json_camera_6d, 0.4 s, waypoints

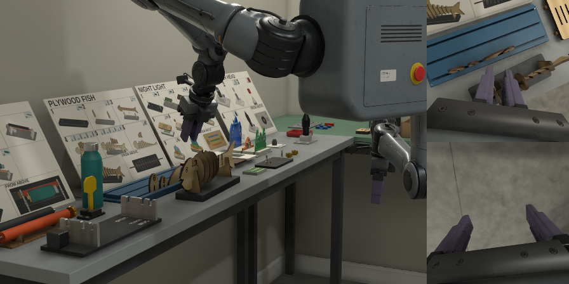R 499 160 2153, -4 97 24, 28 -22 93, 94. L -67 -18 1962, -26 79 56, 86 -8 51, 18. Base. Camera 1321, -1 -99 -16
{"right": {"position": [0.499, 0.160, 2.153], "rotation": [-0.959, -0.104, 0.265, 0.282, -0.217, 0.935], "gripper": 0.094}, "left": {"position": [-0.067, -0.018, 1.962], "rotation": [-0.445, -0.613, 0.652, 0.857, -0.081, 0.508], "gripper": 0.018}, "base": [0.000, 0.000, 0.000]}

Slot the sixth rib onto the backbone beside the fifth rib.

{"right": {"position": [0.499, 0.160, 2.152], "rotation": [-0.959, -0.102, 0.265, 0.282, -0.218, 0.934], "gripper": 0.094}, "left": {"position": [-0.117, -0.011, 1.935], "rotation": [-0.029, -0.623, 0.782, 0.999, 0.000, 0.036], "gripper": 0.018}, "base": [0.000, 0.000, -0.001]}
